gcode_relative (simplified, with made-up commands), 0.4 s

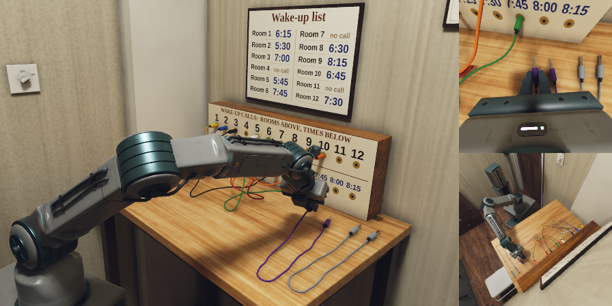R 534 -463 53, 64 -5 -76, -6 -100 1, 13. Camera -378 -720 497, 83 47 -31, 50 -87 2

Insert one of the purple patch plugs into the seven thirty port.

G91 G1 X28.9 Y65.0 Z42.3 A0.0 B-0.2 C-10.4 S0.0
